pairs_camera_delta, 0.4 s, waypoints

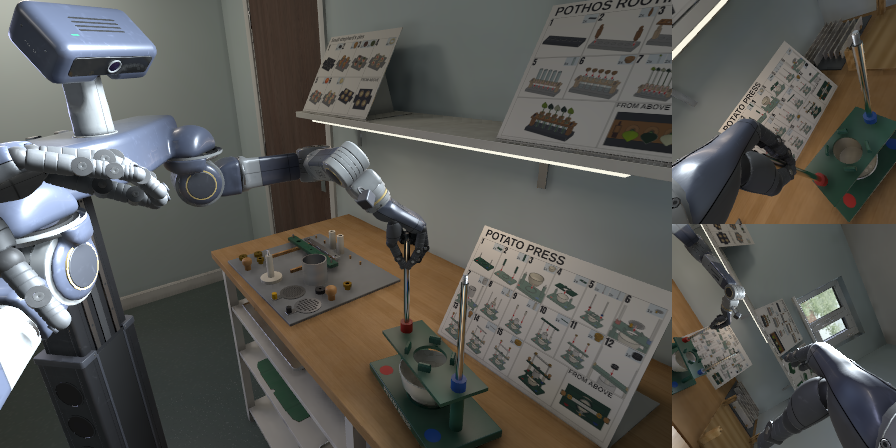R -188 23 341, 74 58 34, 45 -80 39, 96, tips 15 -12 123, 21 106 124, 4 106 125, -13 107 122, -28 104 102. L 144 78 856, 5 93 37, -100 6 0, 0, tips 19 -40 123, 23 -49 123, 6 -58 126, -10 -40 63, -21 -39 56. Base. Camera 675, -6 -93 -37

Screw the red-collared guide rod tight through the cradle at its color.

R: position x=+1 y=-1 z=+2 | L: position x=-1 y=+0 z=+2 rotation rx=+2.4 ry=+41.4 rz=+16.4 thumb thumb_x=-2 thumb_y=-16 thumb_z=-7 index index_x=-2 index_y=+6 index_z=-3 middle middle_x=+0 middle_y=+14 middle_z=-7 ring ring_x=+0 ring_y=+0 ring_z=-4 little little_x=+0 little_y=+0 little_z=-3 | base forward=+0 left=+0 turn_left=+0.0
